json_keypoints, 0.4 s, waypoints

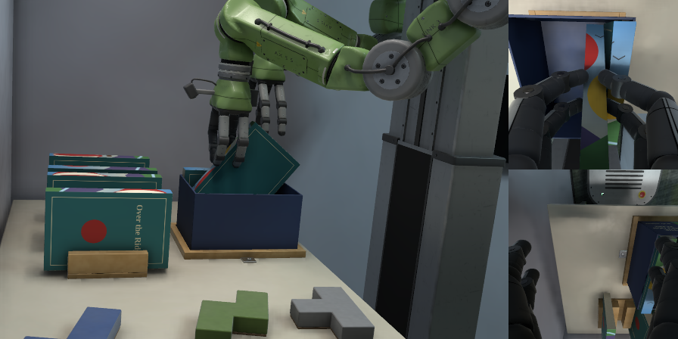R 200 -190 205, 0 0 -100, -4 100 0, 126, tips 18 -74 147, 18 74 147, -18 74 147, -18 -74 147. L 317 -30 156, 3 0 -100, -1 -100 0, 9, tips 19 12 144, 18 -13 145, -18 -16 145, -18 17 146. Camera 617 1116 372, -29 -94 -19, -96 28 9
{"right": {"points": [199.8, -190.1, 325.0, 202.3, -263.0, 204.9, 197.1, -117.0, 205.0], "thumb": [18.4, -73.8, 146.7], "index": [18.4, 73.6, 146.7], "middle": [-18.4, 73.6, 146.7], "ring": [-18.4, -73.6, 146.7]}, "left": {"points": [314.2, -30.0, 276.0, 317.1, -44.8, 156.1, 317.3, -15.9, 156.0], "thumb": [18.7, 12.2, 143.6], "index": [18.4, -12.8, 144.5], "middle": [-18.4, -15.9, 145.5], "ring": [-18.4, 17.3, 145.6]}}

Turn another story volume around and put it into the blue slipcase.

{"right": {"points": [199.9, -190.1, 324.9, 202.3, -263.0, 204.8, 197.2, -117.0, 205.0]}, "left": {"points": [322.0, -31.1, 275.1, 318.0, -45.7, 155.1, 318.2, -14.7, 155.3], "thumb": [18.7, 13.7, 144.0], "index": [18.4, -14.3, 144.7], "middle": [-18.4, -17.4, 145.8], "ring": [-18.4, 18.9, 145.9]}}
